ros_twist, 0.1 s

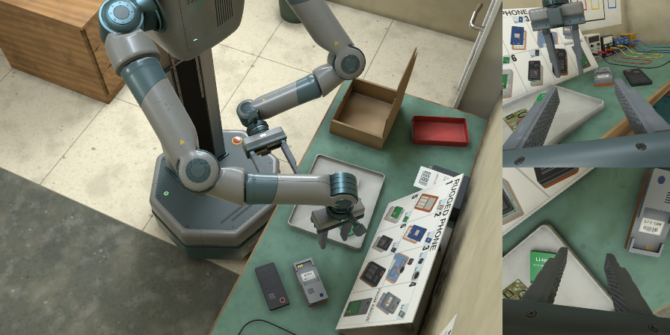R 719 -104 63, 0 0 -100, -36 -93 0, 54. L 497 -78 91, 94 -34 -6, -34 -94 0, 80. Camera 1106 -685 1428, -44 35 -83, 67 74 -4

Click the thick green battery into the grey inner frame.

right_twist: {linear: {x: -0.050, y: 0.212, z: -0.031}, angular: {x: 0.00, y: 0.00, z: 0.00}}
right_gripper: {position: 0.054}
left_twist: {linear: {x: 0.000, y: 0.000, z: 0.000}, angular: {x: 0.00, y: 0.00, z: 0.00}}
left_gripper: {position: 0.080}
